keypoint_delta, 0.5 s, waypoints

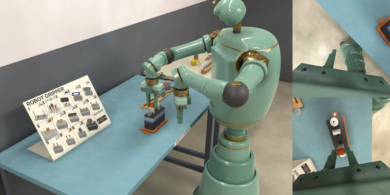R 20 701 1470, 0 100 1, 86 0 -51, 32. L 139 661 1228, -1 100 0, 1 0 100, 32. Base. Camera 845, -1 41 91, 100 2 0

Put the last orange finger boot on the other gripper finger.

R508467556500500497502499503 L500500500 B500500500
